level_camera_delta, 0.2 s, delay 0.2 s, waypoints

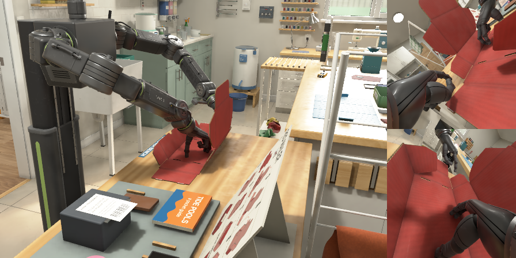R 21 522 1185, 1 100 1, 83 -1 55, 70, tips 12 -4 104, 19 79 105, 5 80 104, -8 33 55, -18 33 49. L 138 513 1431, 19 94 -29, -54 35 77, 0, tips 27 -66 79, 24 -92 102, 5 -34 53, -8 -32 50, -19 -32 46. Base. Camera 535, 1 34 94, 100 -2 0

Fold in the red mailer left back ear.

R498517498500501500498t501504501i500501500m501500501r500501499l500500499 L500511460503503501500t500500501i500500500m500500500r500500500l500500501 B500500500
